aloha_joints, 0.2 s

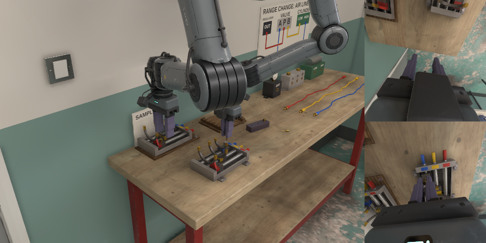R joints -20 21 -42 99 -4 -71 -41, 180 -108 92, 0 0 -100, -100 0 0, 11. L joints -36 13 -16 123 -3 -84 -66, 200 182 205, 0 0 -100, -100 0 0, 42. Torso joints 772. Base. Camera -528 760 692, 67 -60 -44, -68 -73 -3
[-0.633, 0.222, -0.287, 2.142, -0.055, -1.473, -1.154, 0.45, -0.345, 0.360, -0.733, 1.722, -0.061, -1.232, -0.717, 0.11, 0.772, 0.000, 0.000, 0.000]

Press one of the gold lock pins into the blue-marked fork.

[-0.633, 0.220, -0.286, 2.143, -0.055, -1.473, -1.155, 0.45, -0.319, 0.343, -0.771, 1.672, -0.039, -1.208, -0.710, 0.00, 0.772, 0.000, 0.000, 0.000]
